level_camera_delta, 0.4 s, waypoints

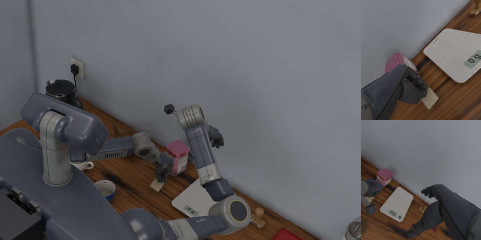R 171 1062 1252, 0 100 0, 62 0 79, 96, tips 15 -12 123, 21 106 124, 4 106 125, -13 107 122, -28 104 102. L 60 1346 1403, -4 100 -3, -74 -5 -67, 0, tips 15 -35 124, 24 -47 124, 5 -46 125, -10 -40 60, -21 -39 54. Camera 1402, 6 60 80, 100 -10 0

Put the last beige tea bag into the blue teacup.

R500500499500500500500 L441433479503500496500t500489497i498504499m500505497r500499498l500499498
